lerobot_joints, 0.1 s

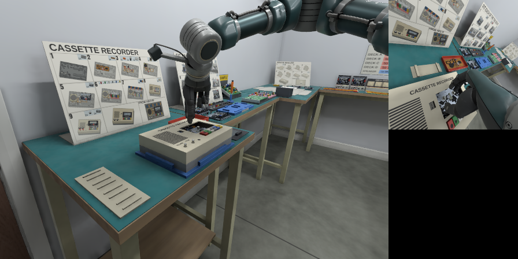R joints 115 32 -118 108 74 -88 121, 553 -121 98, 1 2 -100, 68 -73 -1, 34, tips 15 20 124, 23 69 125, 6 69 125, -10 40 66, -21 39 60. Torso joints 555. Base. Camera 180 279 253, 62 -70 -34, -74 -67 3
{"j1.pos": 115.2, "j2.pos": 32.2, "j3.pos": -117.9, "j4.pos": 107.9, "j5.pos": 73.5, "j6.pos": -88.1, "j7.pos": 121.2, "grip.pos": 36, "thumb_x.pos": 15.4, "thumb_y.pos": 20.2, "thumb_z.pos": 124.3, "index_x.pos": 23.4, "index_y.pos": 69.1, "index_z.pos": 125.5, "middle_x.pos": 6.4, "middle_y.pos": 69.4, "middle_z.pos": 125.2, "ring_x.pos": -10.0, "ring_y.pos": 40.1, "ring_z.pos": 66.3, "little_x.pos": -21.2, "little_y.pos": 38.8, "little_z.pos": 59.5, "t1.pos": 554.8, "forward.pos": 0.0, "left.pos": 0.0, "turn_left.pos": 0.0}

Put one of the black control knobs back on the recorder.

{"j1.pos": 117.0, "j2.pos": 38.2, "j3.pos": -120.2, "j4.pos": 111.1, "j5.pos": 69.3, "j6.pos": -81.9, "j7.pos": 111.5, "grip.pos": 31, "thumb_x.pos": 14.9, "thumb_y.pos": 21.5, "thumb_z.pos": 123.8, "index_x.pos": 23.4, "index_y.pos": 66.6, "index_z.pos": 125.0, "middle_x.pos": 6.4, "middle_y.pos": 67.2, "middle_z.pos": 124.7, "ring_x.pos": -9.9, "ring_y.pos": 40.1, "ring_z.pos": 65.3, "little_x.pos": -20.7, "little_y.pos": 38.7, "little_z.pos": 59.6, "t1.pos": 554.5, "forward.pos": 0.0, "left.pos": -0.1, "turn_left.pos": 0.0}
